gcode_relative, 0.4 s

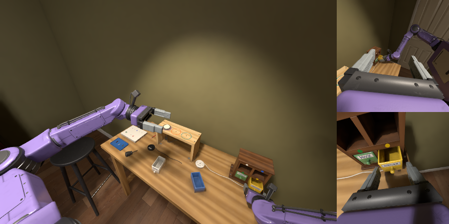R 613 -222 868, 80 -10 -59, -13 -99 0, 72. L 456 227 1267, 17 -98 -12, -98 -17 0, 94. Base. Camera 131 41 1521, 78 40 -49, 45 -89 0

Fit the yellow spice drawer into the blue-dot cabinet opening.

T1 G91 G1 X14.5 Y-2.0 Z2.5
